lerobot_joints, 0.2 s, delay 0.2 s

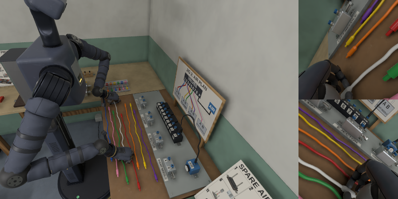R joints -38 31 -5 125 6 -44 24, 312 -266 0, 5 1 -100, 100 8 5, 1, tips 17 34 107, 19 55 109, 6 43 68, -10 41 60, -21 40 55. L joints 45 45 -121 126 -8 -103 110, 273 242 -2, 0 34 -94, -99 -16 -6, 1, tips 18 -34 106, 18 -57 108, 7 -44 68, -10 -41 60, -22 -41 54. Torso joints 786. Base. Camera 304 -762 843, 19 75 -63, 98 -21 4
{"right_j1.pos": -37.7, "right_j2.pos": 30.9, "right_j3.pos": -4.9, "right_j4.pos": 125.1, "right_j5.pos": 5.7, "right_j6.pos": -44.2, "right_j7.pos": 23.9, "right_grip.pos": 1, "right_thumb_x.pos": 17.4, "right_thumb_y.pos": 33.6, "right_thumb_z.pos": 106.9, "right_index_x.pos": 18.7, "right_index_y.pos": 55.5, "right_index_z.pos": 108.7, "right_middle_x.pos": 6.3, "right_middle_y.pos": 43.5, "right_middle_z.pos": 68.2, "right_ring_x.pos": -9.6, "right_ring_y.pos": 41.3, "right_ring_z.pos": 60.4, "right_little_x.pos": -21.3, "right_little_y.pos": 40.1, "right_little_z.pos": 54.7, "left_j1.pos": 44.8, "left_j2.pos": 45.5, "left_j3.pos": -121.1, "left_j4.pos": 126.3, "left_j5.pos": -7.9, "left_j6.pos": -103.2, "left_j7.pos": 109.8, "left_grip.pos": 1, "left_thumb_x.pos": 17.8, "left_thumb_y.pos": -34.4, "left_thumb_z.pos": 105.8, "left_index_x.pos": 18.4, "left_index_y.pos": -57.3, "left_index_z.pos": 107.8, "left_middle_x.pos": 6.8, "left_middle_y.pos": -44.0, "left_middle_z.pos": 67.5, "left_ring_x.pos": -9.7, "left_ring_y.pos": -41.1, "left_ring_z.pos": 59.9, "left_little_x.pos": -21.7, "left_little_y.pos": -40.5, "left_little_z.pos": 54.5, "t1.pos": 785.9, "forward.pos": 0.0, "left.pos": 0.0, "turn_left.pos": 0.0}

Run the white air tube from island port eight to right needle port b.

{"right_j1.pos": -37.8, "right_j2.pos": 32.2, "right_j3.pos": -3.8, "right_j4.pos": 128.7, "right_j5.pos": 7.1, "right_j6.pos": -47.5, "right_j7.pos": 24.3, "right_grip.pos": 1, "right_thumb_x.pos": 18.3, "right_thumb_y.pos": 39.7, "right_thumb_z.pos": 103.8, "right_index_x.pos": 19.5, "right_index_y.pos": 49.6, "right_index_z.pos": 105.5, "right_middle_x.pos": 6.3, "right_middle_y.pos": 43.8, "right_middle_z.pos": 65.7, "right_ring_x.pos": -10.6, "right_ring_y.pos": 41.4, "right_ring_z.pos": 58.2, "right_little_x.pos": -21.4, "right_little_y.pos": 41.1, "right_little_z.pos": 53.4, "left_j1.pos": 46.3, "left_j2.pos": 46.9, "left_j3.pos": -120.0, "left_j4.pos": 130.3, "left_j5.pos": -6.9, "left_j6.pos": -105.3, "left_j7.pos": 107.9, "left_grip.pos": 0, "left_thumb_x.pos": 17.7, "left_thumb_y.pos": -36.0, "left_thumb_z.pos": 105.2, "left_index_x.pos": 18.5, "left_index_y.pos": -54.7, "left_index_z.pos": 106.8, "left_middle_x.pos": 6.8, "left_middle_y.pos": -44.1, "left_middle_z.pos": 67.7, "left_ring_x.pos": -9.8, "left_ring_y.pos": -41.2, "left_ring_z.pos": 59.8, "left_little_x.pos": -21.4, "left_little_y.pos": -40.5, "left_little_z.pos": 54.7, "t1.pos": 785.9, "forward.pos": 0.0, "left.pos": 0.0, "turn_left.pos": 0.0}
